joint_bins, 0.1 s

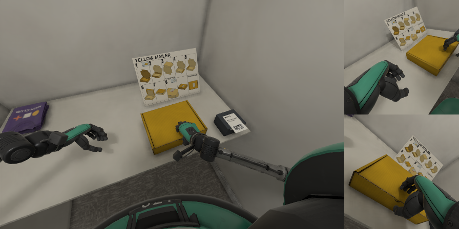R joints 2 49 -46 125 -12 -53 61, 385 -126 85, 27 5 -96, 94 19 27, 52, tips 15 15 124, 21 81 125, 5 83 125, -12 82 122, -28 82 109. L joints -12 79 -11 129 64 -37 37, 367 205 176, -10 -37 -92, -97 23 1, 30, tips 15 -24 125, 21 -70 126, 4 -69 125, -12 -70 122, -27 -73 109. Torso joints 372. Base. Head -11 49. Camera 87 -15 626, 63 -13 -77, -20 -98 0

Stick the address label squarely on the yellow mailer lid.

119 136 134 136 118 131 137 139 128 128 128 128 128 128 128 128 128 128 128 128 128 128 128 128 128 128 128 128 128 128 80 128 128 128 128 128 128 128 128 128 128 128 128 128 128 128 128 128 128 128 128 128
